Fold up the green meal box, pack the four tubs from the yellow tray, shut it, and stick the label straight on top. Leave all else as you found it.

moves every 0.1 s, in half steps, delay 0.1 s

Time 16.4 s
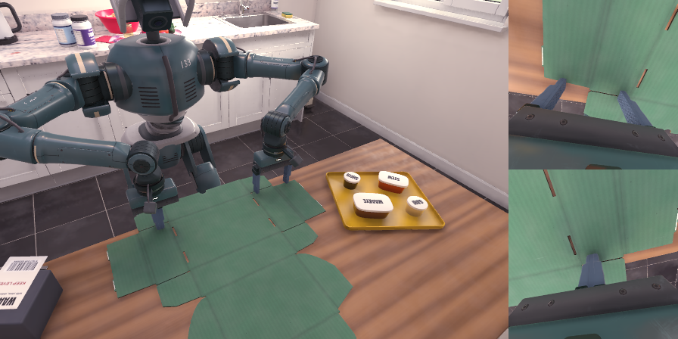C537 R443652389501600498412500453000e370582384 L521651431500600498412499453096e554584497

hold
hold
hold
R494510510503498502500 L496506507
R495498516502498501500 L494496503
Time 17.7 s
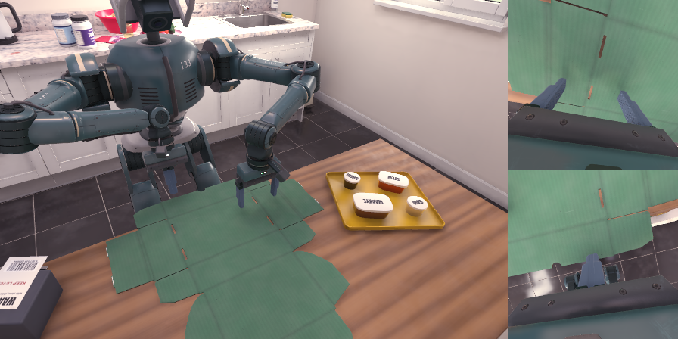C537 R449646418517593466412499452000e388577384 L508647408500600501412500452096e542581473

R530556532472500484500 L481528454
R523558509476500486500 L490534478
R519550488479500488500 L497532494
R519540472481500489500 L499524497
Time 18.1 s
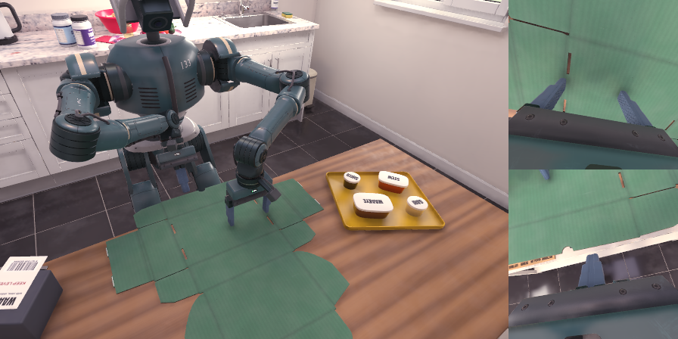C537 R455656426528581448412500452000e411586390 L504651397500600501412500453095e534585464

R522530459486500492500 L502524501
R523520458490500494500
R520498463493500496500
R515478471495500497500
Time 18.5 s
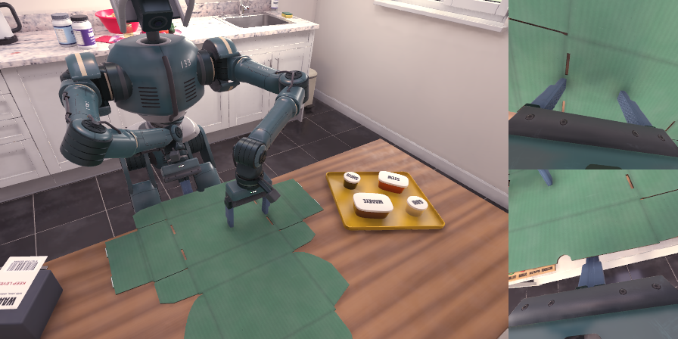C537 R459662419533573439412500452000e414589391 L503651397500600499412499453095e534585464

R509456480
R510442483
R511432481
R512432479
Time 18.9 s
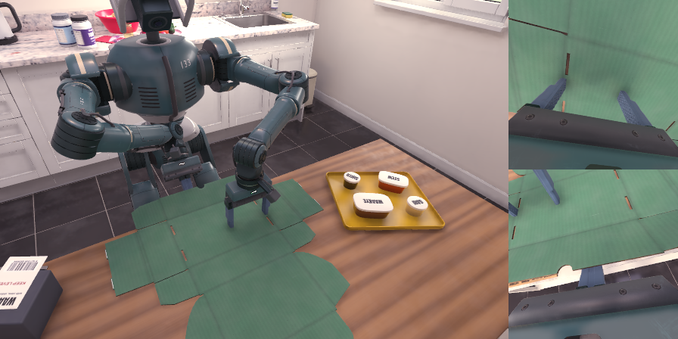C537 R461655415534571438412500452000e411583390 L503651396500600499412499452096e534585463

R518438469
R524452459
R532466442
R535486437 L501526505503504499500
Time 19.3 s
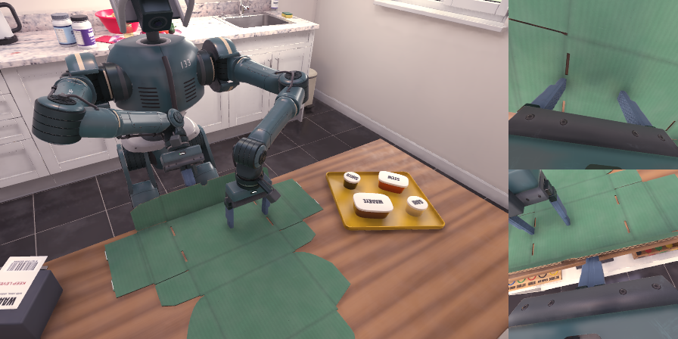C537 R464643410534571438412500452000e405573388 L503651396500600499413499451096e534585463

R533506436
R530520441
R522524455
R516520470
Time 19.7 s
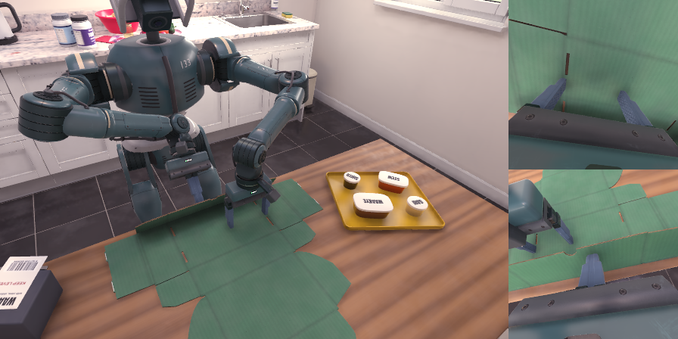C537 R470642399534571438412500452000e400572387 L503651396500600499413499451096e534585463

R508514482
R504508489
R498502499
R491492511500502500500
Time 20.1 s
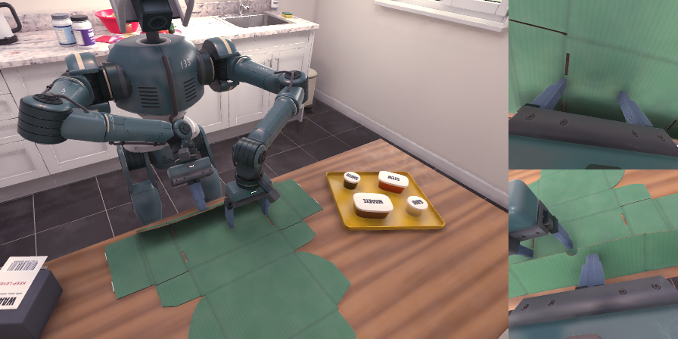C537 R471644396534571438412500452000e400573387 L503651396500600499413499452096e534585463

R477474531506500501500
R463456543515500502500
R452438539527500502500
R444430525536498503500 L503524506
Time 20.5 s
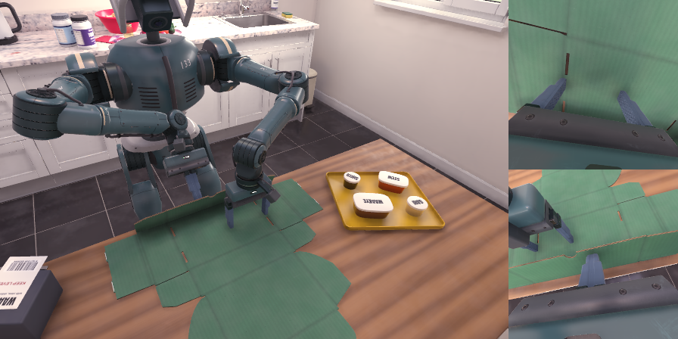C537 R467638402534574441412502452000e397570387 L503651396500600499413499452096e534585463

R435438496539496497500
R429452467537494492500 L501520505
R424466439536494486500
R424474425533496483500 L501518505
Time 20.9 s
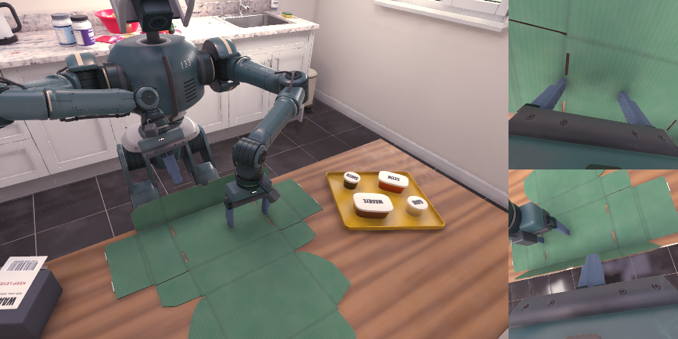C537 R454625402536585462414516452000e369566387 L503651396500600499413499452096e534585463

R426478421529496482500
R430480426526496483500
R446484442521496489500
R465490461514496492500
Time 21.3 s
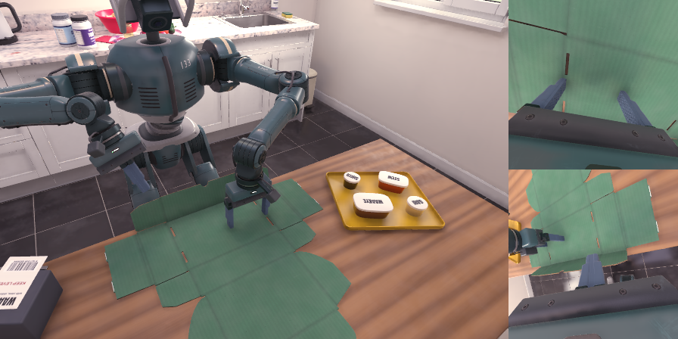C537 R439620387548586482418537455000e338577398 L503651396500600499413499452096e534585463

R486496480506498497500
R495500492
hold
hold
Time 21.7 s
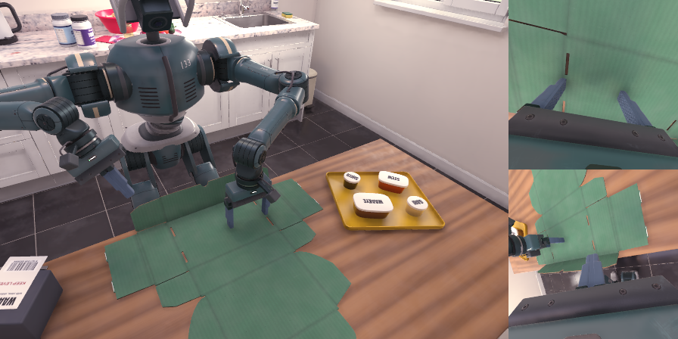C537 R434619382551585489420542457000e333579401 L503651396500600499412499452096e534585463

R510514492502498508500
R521530480503496518500e546480469
R536552466505494531500
R548566454505494542500
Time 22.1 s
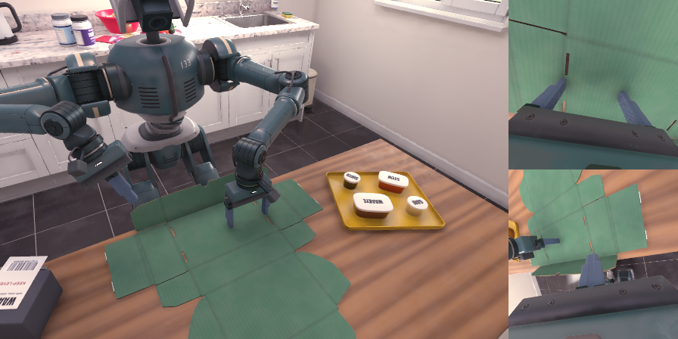C537 R437622379544589491418536456000e337577398 L503651396500600499412499452096e534585463

R555580446507492551500
R556580445509492552500
R546574453507494544500
R536566466504494533500
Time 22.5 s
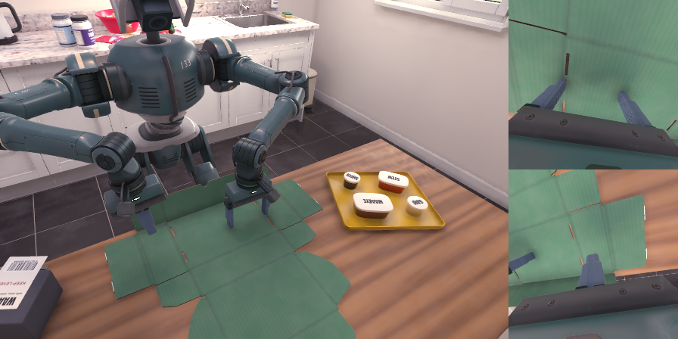C537 R447638369512599498413509452000e364574386 L503651396500600499412499452096e534585463

R519558479501496517500
R509550489500498507500
R500544496e510510499
R501540498e505512499
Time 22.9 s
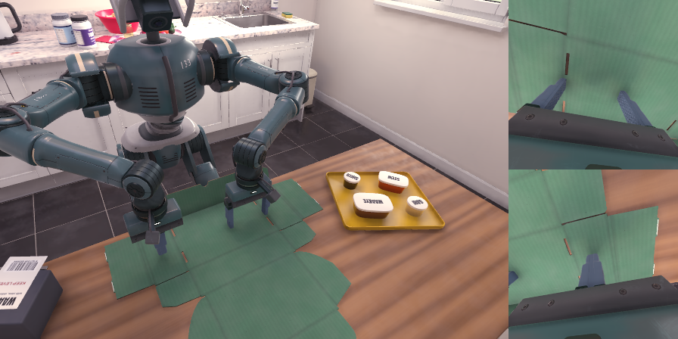C537 R451649365500600500413500450000e380578384 L503651396500600499412499452096e534585463

R501530498e503508499
R501522498e501512498
R501518498e503506499
Re500504500
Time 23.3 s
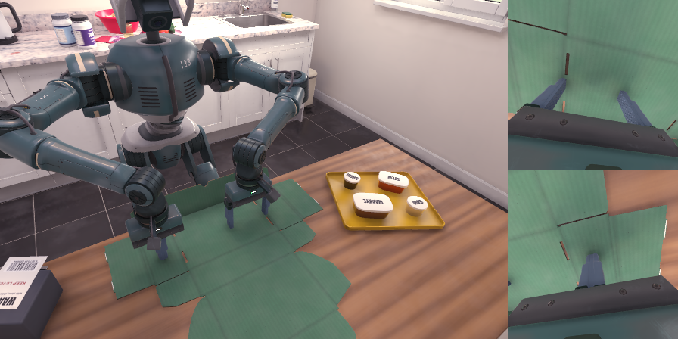C537 R451653365500600500413500450000e381580384 L503651396500600499412499452096e534585463

hold
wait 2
R500518500 L502516508
R496518514500502500500 L498518520
R492518530 L495518536
